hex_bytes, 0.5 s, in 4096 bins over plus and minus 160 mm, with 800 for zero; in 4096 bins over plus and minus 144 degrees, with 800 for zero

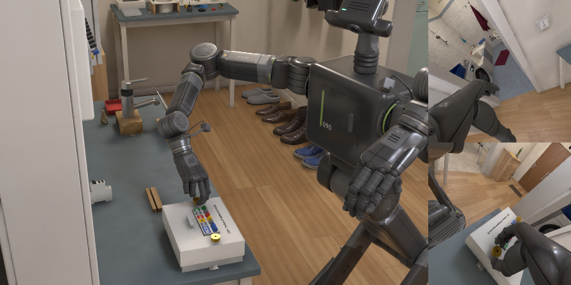R -45 894 1419, -1 100 1, 56 1 -83, 28, tips 15 25 124, 24 68 126, 7 68 125, -10 41 66, -21 39 60. L 289 544 865, 0 100 0, 85 0 52, 96, tips 15 12 123, 21 -106 124, 4 -106 125, -13 -107 122, -28 -104 102. Base. Camera 991, 0 45 89, 100 -1 0

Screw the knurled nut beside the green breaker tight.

7F080E7FD7F97FB490B568008008008008008008008008008008008008008008007F97F4806800800800000800800800800800800800800800800800800800800800800800800
